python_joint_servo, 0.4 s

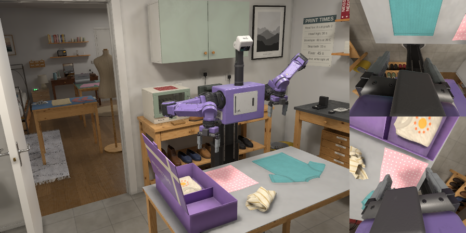R joints 113 98 74 120 -55 -119 121, 393 -453 212, 5 -8 -99, -86 -52 0, 94. L joints 153 33 54 127 -14 -86 83, 318 98 303, -11 1 -99, -15 -99 0, 94. Torso joints 812. Base. Camera 1583 -1155 786, -88 38 -27, 41 91 -5
right.servo_j([1.970, 1.702, 1.293, 2.092, -0.955, -2.072, 2.115])
right.gripper.move(0.094)
left.servo_j([2.670, 0.583, 0.943, 2.221, -0.237, -1.508, 1.444])
left.gripper.move(0.094)
torso.move(0.812)
base.move(0.000, 0.000, 0.000)

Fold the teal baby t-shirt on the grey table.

right.servo_j([1.958, 1.591, 1.267, 2.105, -0.961, -2.007, 2.142])
right.gripper.move(0.088)
left.servo_j([2.626, 0.514, 0.947, 2.219, -0.299, -1.410, 1.461])
left.gripper.move(0.088)
